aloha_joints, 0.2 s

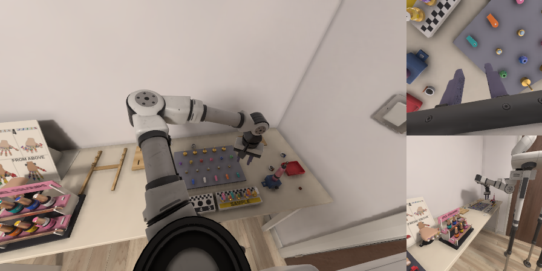R joints -19 108 101 118 78 73 -63, 580 -265 95, -1 0 -100, 53 85 0, 35. Torso joints 635. Base. Head -10 45. Camera 250 -14 629, 70 -12 -71, -17 -98 0
[-0.338, 1.877, 1.754, 2.053, 1.368, 1.275, -1.098, 0.32, 0.635, 0.000, 0.000, 0.000, -0.175, 0.784]

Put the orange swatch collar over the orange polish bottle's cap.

[-0.132, 1.864, 1.812, 1.897, 1.359, 1.257, -1.522, 0.35, 0.635, 0.000, 0.000, 0.000, -0.175, 0.784]
